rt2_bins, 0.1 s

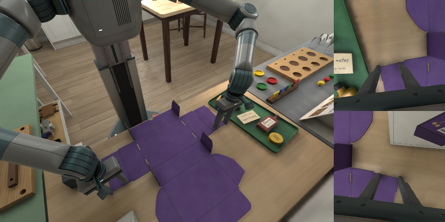R 587 -273 18, 0 14 -99, 0 -99 -14, 56. L 588 263 18, 0 -14 -99, 0 -99 14, 57. Base. Camera 877 -192 674, -58 32 -75, 53 85 -5

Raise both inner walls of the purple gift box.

0 128 129 136 140 128 128 146 128 127 135 116 128 128 144 128 128 128
